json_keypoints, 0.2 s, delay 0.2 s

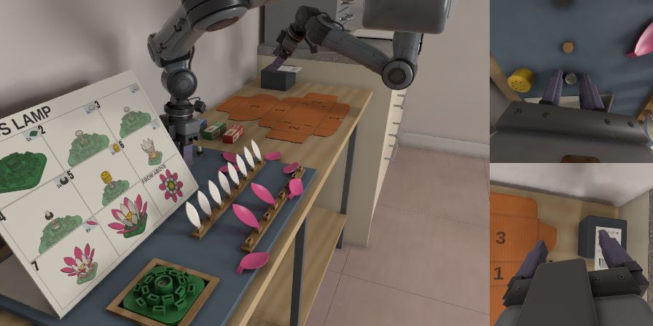R 494 -309 133, 60 -11 -79, 27 -90 33, 94. L 424 393 32, 1 10 -99, -98 18 0, 32. Base. Camera -158 1121 512, 43 -78 -46, -88 -48 0
{"right": {"points": [421.2, -295.6, 227.5, 478.2, -257.5, 113.8, 509.0, -360.5, 151.9]}, "left": {"points": [422.7, 381.2, 151.5, 398.9, 397.9, 32.2, 450.1, 388.6, 32.1]}, "base": [0.0, 0.0, 0.000]}

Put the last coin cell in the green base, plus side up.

{"right": {"points": [421.0, -295.6, 227.5, 478.1, -257.5, 113.7, 508.9, -360.5, 151.8]}, "left": {"points": [423.2, 381.8, 152.7, 407.4, 397.1, 33.3, 442.8, 390.7, 33.2]}, "base": [-0.1, 0.0, 0.000]}
